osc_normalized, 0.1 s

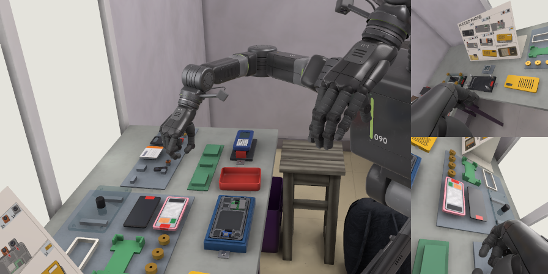R 421 -427 70, 1 2 -100, 96 27 2, 8, tips 17 31 106, 18 64 108, 6 43 74, -10 40 66, -21 39 59. L 397 94 342, 0 0 -100, -100 0 0, 96, tips 15 12 123, 21 -106 124, 4 -106 125, -13 -107 122, -28 -104 102. Base. Camera 915 527 660, -46 -77 -45, -84 54 -7

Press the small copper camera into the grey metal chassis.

[0.006, -0.103, -0.014, -0.006, -0.001, 0.097, 0.83, 0.000, 0.000, 0.000, 0.000, 0.000, 0.000, 0.000, 0.000, 0.000, 0.000, 0.000, 0.000, 0.000, 0.000, 0.000, 0.000, 0.000, 0.000, 0.000, 0.000, 0.000, -1.00, 0.000, 0.000, 0.000, 0.000, 0.000, 0.000, 0.000, 0.000, 0.000, 0.000, 0.000, 0.000, 0.000, 0.000, 0.000, 0.000, 0.000, 0.000]
